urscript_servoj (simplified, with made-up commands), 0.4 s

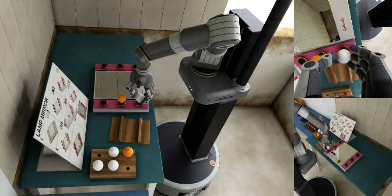R joints -63 44 -74 142 51 55 136, 389 -19 936, 0 0 -100, -85 53 0, 46, tips 0 -33 176, 30 28 177, 0 36 179, -30 28 177. Torso joints 812. Base. Camera 745 837 1923, -29 -62 -73, -94 31 11
servoj([-1.0982, 0.7598, -1.2916, 2.4739, 0.8883, 0.9515, 2.3685])
rq_move(178)
set_thumb([0.000, -0.033, 0.176])
set_index([0.030, 0.028, 0.177])
set_middle([0.000, 0.036, 0.179])
set_ring([-0.030, 0.028, 0.177])
set_torso([0.812])
set_base([0.000, 0.000, 0.0000])

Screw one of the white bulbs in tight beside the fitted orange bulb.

servoj([-0.9860, 0.5573, -1.1255, 2.4750, 0.7484, 0.7314, 1.6858])
rq_move(173)
set_thumb([0.000, -0.037, 0.176])
set_index([0.030, 0.034, 0.178])
set_middle([0.000, 0.035, 0.179])
set_ring([-0.030, 0.033, 0.178])
set_base([0.000, 0.000, -0.0002])
